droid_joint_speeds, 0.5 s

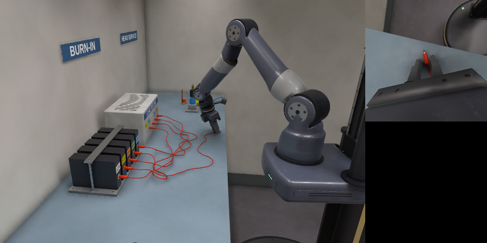R joints 47 57 82 -27 53 128, 314 -394 18, -35 -16 -92, -40 91 0, 25. Torso joints 515. Camera 446 864 557, 3 -93 -37, -100 -3 1

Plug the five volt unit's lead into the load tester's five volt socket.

[0.00, 0.00, -0.01, 0.00, 0.01, 0.00, 0.99, 0.000]
